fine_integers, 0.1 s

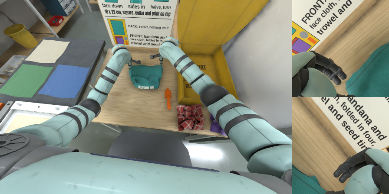R 655 -25 835, 2 0 -100, 100 8 2, 26, tips 13 20 105, 18 58 106, 4 59 105. L 603 176 826, 2 0 -100, -98 -17 -2, 30, tips 13 -18 105, 18 -60 105, 4 -61 105. Base. Head 7 55. Camera 137 9 1330, 44 7 -90, 11 -99 -2
65512,-2494,83495,21218,22985,186,2591,1259,2003,10465,1756,5850,10565,374,5858,10494,60345,17607,82568,-23982,20110,-173,2951,1298,-1835,10452,1760,-6035,10503,352,-6057,10490,0,0,0,1163,9675

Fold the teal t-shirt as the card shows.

65508,-2487,83478,21218,22988,187,2552,1283,2039,10475,1753,5871,10569,372,5910,10517,60351,17617,82380,-23981,20111,-180,2947,1305,-1837,10457,1763,-5968,10505,350,-6049,10494,-11,-12,3,1163,9675
